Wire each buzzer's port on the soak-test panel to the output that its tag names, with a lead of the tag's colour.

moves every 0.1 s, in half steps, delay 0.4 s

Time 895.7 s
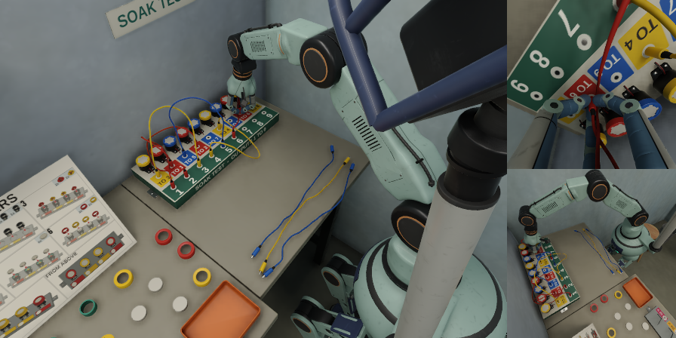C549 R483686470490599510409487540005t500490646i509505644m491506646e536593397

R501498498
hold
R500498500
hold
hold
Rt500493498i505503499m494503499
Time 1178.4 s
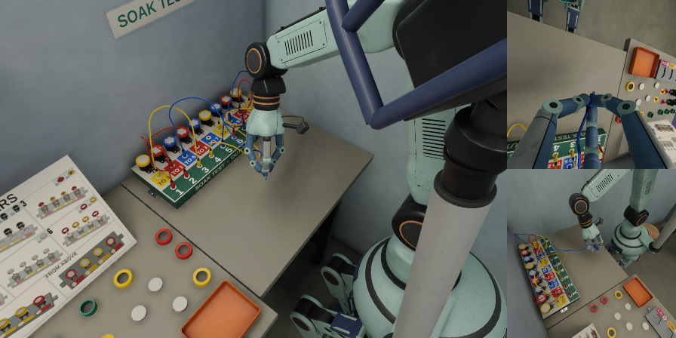C549 R502655380497592460416476451005t500489646i507505646m490506646e560556355

R480466569537500504500t500521487i480486484m522483483
R483468568537502504500t500522486i479485483m523482482
R483468568539502505500
R481470567537502504500t500521487
R476472570532500505500
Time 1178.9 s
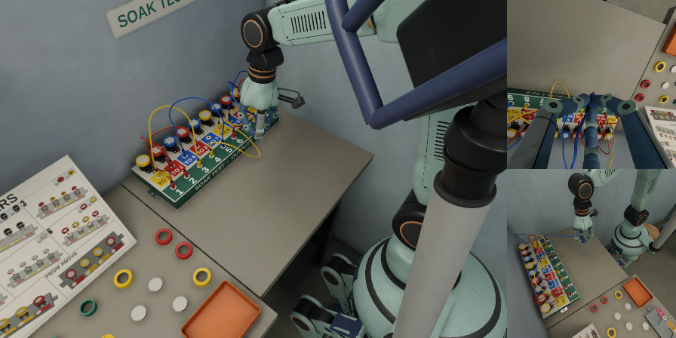C549 R497643398492599493417490445005t500489646i507505646m490506646e566553349

R472476569524500504500
R468480569514502503500
R461486571
R454496567t499520488i482487486m520483484
R448502560t499518490i485488489m517484487
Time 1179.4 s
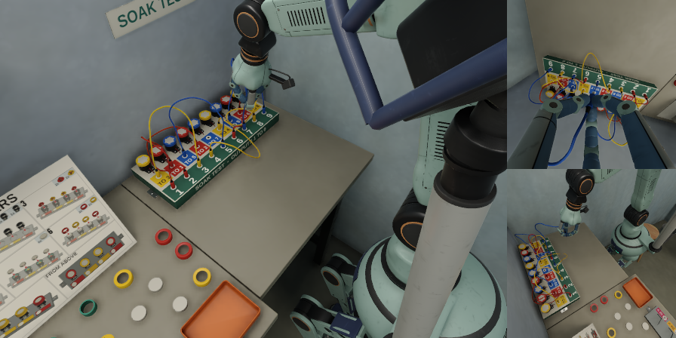C549 R492635418488596524417504445005t500489646i507505646m490506646e566553349

R443508554t499516491i487489490m516485488
R440516551502500501500t499518489i485488488m518484486
R441532543t499520488i484487487m519484485
R445546532t499522486i481486485m521483483
R456560517t499523486m522482482
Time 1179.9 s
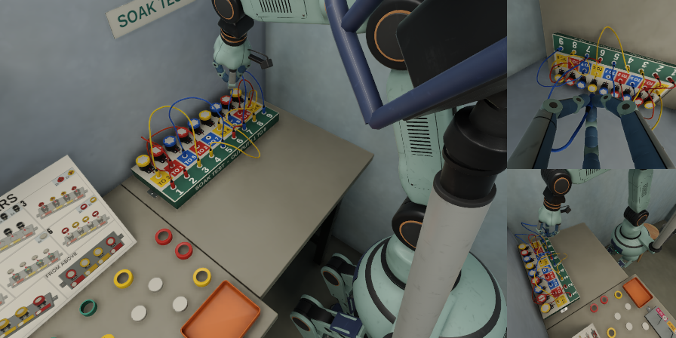C549 R479633436488595528416506446005t500488646i507505646m489505646e553559360

R469570504t499522486
R477576494t499520488i484487487m520484485
R480580489t499516491i488490492m515486489
R482580483t500515492i484490488m519490487
R483576482
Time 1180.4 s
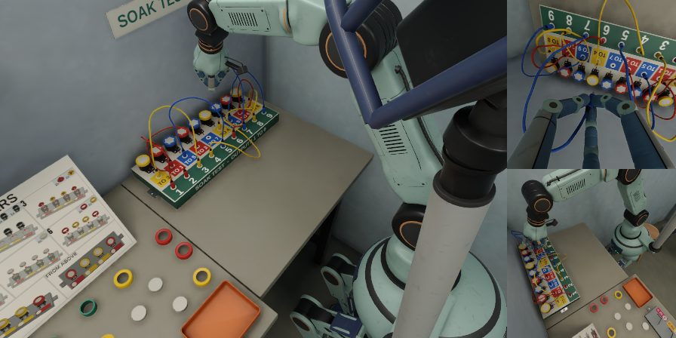C549 R465645445488595528416506446005t500489646i507505645m489505646e540570372

R485572482m519490488
R488562485
R491544489
R492526493
R498512495
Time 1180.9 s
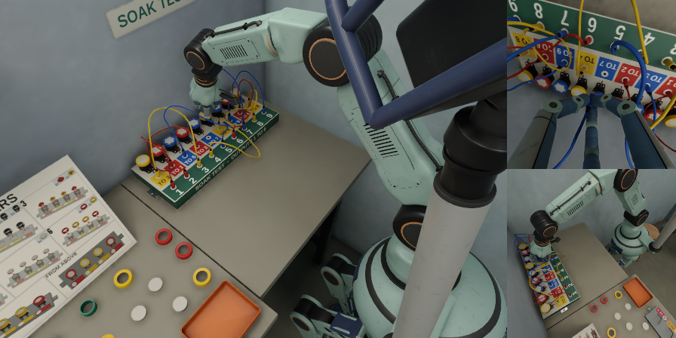C549 R460666441488595529416506446005t500488646i507505646m490506646e534575374

R501504498
hold
hold
hold
hold
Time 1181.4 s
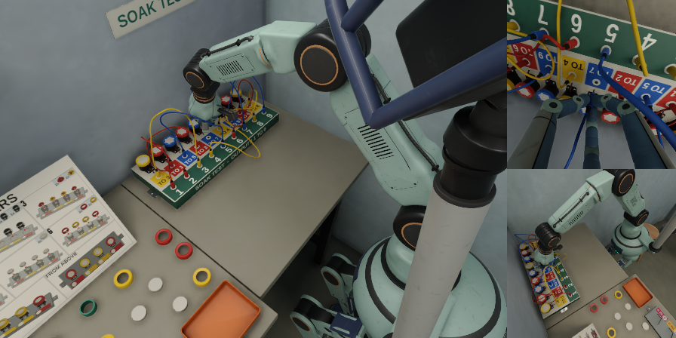C549 R458675439488595529416506446005t500488646i507505646m490506646e530578375

hold
hold
R500512500501500498500
R498522499502500494500
R497526501500500494500
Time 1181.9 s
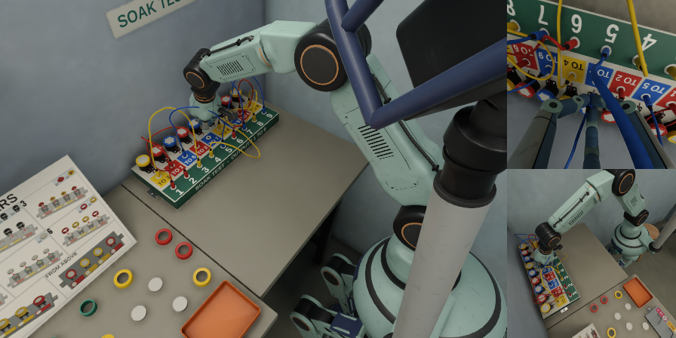C549 R458675439488595529416506446005t500488646i507505646m490506646e530578375

R499526502499500496500
R502524501
R500518500
R500516500
R500516500
